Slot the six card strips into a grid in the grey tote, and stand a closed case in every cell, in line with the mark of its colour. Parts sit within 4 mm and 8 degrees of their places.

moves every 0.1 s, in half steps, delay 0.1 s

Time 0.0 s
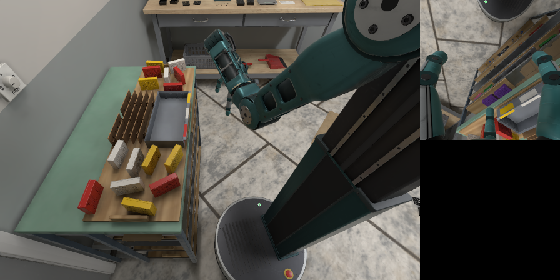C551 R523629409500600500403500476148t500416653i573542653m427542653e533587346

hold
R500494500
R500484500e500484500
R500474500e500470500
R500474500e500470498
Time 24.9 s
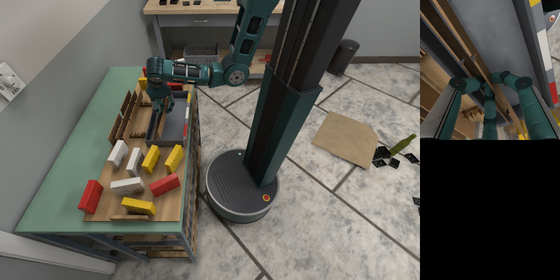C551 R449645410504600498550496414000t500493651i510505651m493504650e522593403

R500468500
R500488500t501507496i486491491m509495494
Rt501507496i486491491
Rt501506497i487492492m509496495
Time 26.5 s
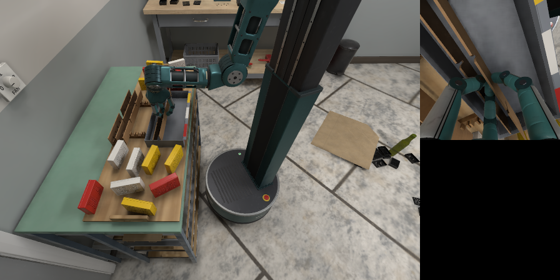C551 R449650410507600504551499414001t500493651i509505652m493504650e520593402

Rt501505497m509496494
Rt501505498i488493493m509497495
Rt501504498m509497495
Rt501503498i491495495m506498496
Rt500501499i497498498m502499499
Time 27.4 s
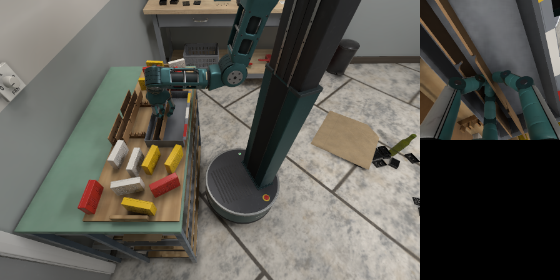C551 R449651410507600503551499414004t500492652i511507652m492505650e519593402

R500498498t500492500i505503499m494503500
R500488498t500491501i505503500m491505502
R500476500i504502500m489506502
R500458500i501501501m490506503
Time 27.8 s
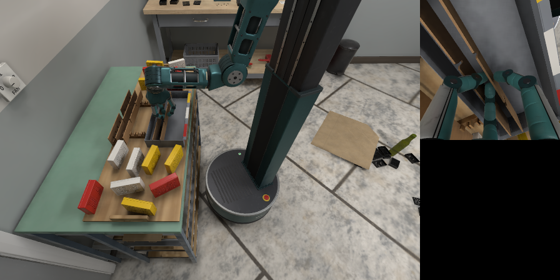C551 R449650410507600503551499414015t500485652i515509652m488507650e520593402

R492446500m497502501
R457450500500502502500m502499501
R418464501499502504500m504498500
R392480502497502506500
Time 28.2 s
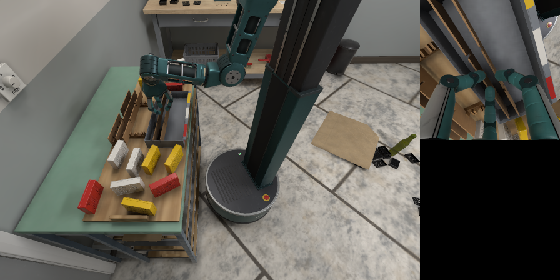C551 R446640410506600503551500414024t500482652i516509653m480511652e516592402

R384494502497502506500
R394502502497504506500
R414506502497502506500
R440512503499502506500
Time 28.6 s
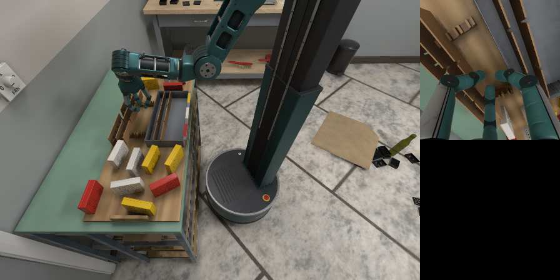C551 R423638410503600501549499413021t500482652i516509653m483510652e495584401

R463516501
R482512499499500504500
hold
hold
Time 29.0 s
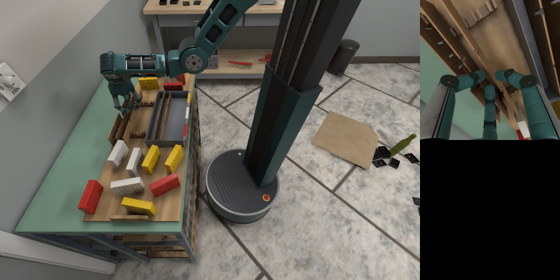C551 R413640410501600500549500413021t500482652i516509653m483510652e487578401

hold
R500518500t500505500i495497500m504498500
R500536500
R500528500t500505500i495497500m504498500
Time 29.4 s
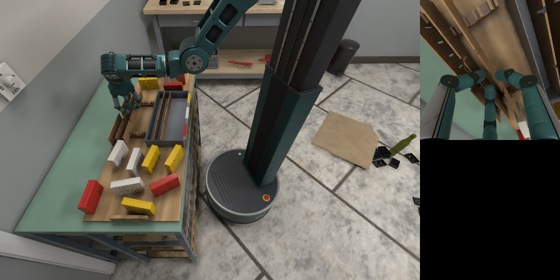C551 R413642410500600500549500413020t500482652i516509653m484509652e487578401

R500510500t500505500i495497500m504497500
Rm504498500
Rt500501499i498499499m501499499
Rt500505497i492495495m507496496
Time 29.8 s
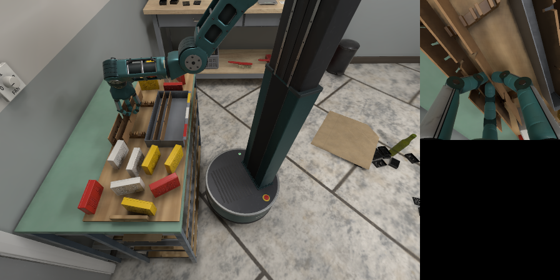C551 R413646410500600500549500413008t500489653i510506653m489507653e487578401

R500498500t500510494i486492490m512493492
R500490500t500512494i484490489m514492491
R502476500t500512494i482490488m513492492
R510458500i481489487m512493492
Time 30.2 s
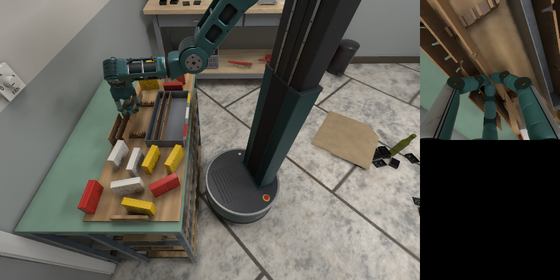C551 R413645410500600500549500413002t500492651i509505652m493504650e487578401

R527448499
R561452500500500498500i482489488
R594464500501500496500t500509494m511494493
R610478499501500494500
